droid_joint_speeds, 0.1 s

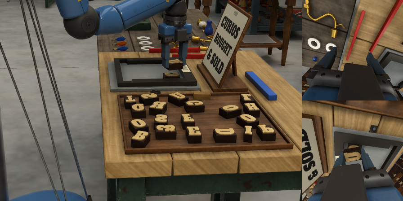R joints -18 11 96 0 -108 96, 480 -83 74, 0 0 -100, -98 -21 0, 49. L joints 7 23 81 0 -104 -7, 570 274 82, 0 0 -100, 0 -100 0, 94. Torso joints 739. Base. Camera 39 -1546 536, 23 90 -36, 97 -24 2

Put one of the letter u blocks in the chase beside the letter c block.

[-0.21, 0.05, -0.13, 0.00, 0.10, 1.11, 0.59, -0.01, 0.00, 0.01, 0.00, 0.00, 0.00, 0.00, 0.000, 0.000, 0.000, 0.00]
